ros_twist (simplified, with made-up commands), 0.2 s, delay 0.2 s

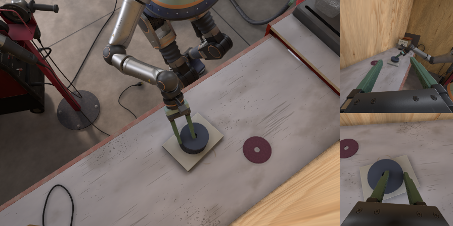R 497 -495 70, 59 -24 -78, -39 -92 -2, 42. L 426 41 303, 21 -97 -7, -94 -22 28, 80. Camera 748 -747 1095, -32 25 -91, 70 71 -6

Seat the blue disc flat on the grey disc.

right_twist: {linear: {x: -0.001, y: 0.003, z: -0.003}, angular: {x: 0.00, y: 0.00, z: 0.00}}
right_gripper: {position: 0.033}
left_twist: {linear: {x: 0.000, y: 0.000, z: 0.000}, angular: {x: 0.00, y: 0.00, z: 0.00}}
left_gripper: {position: 0.080}
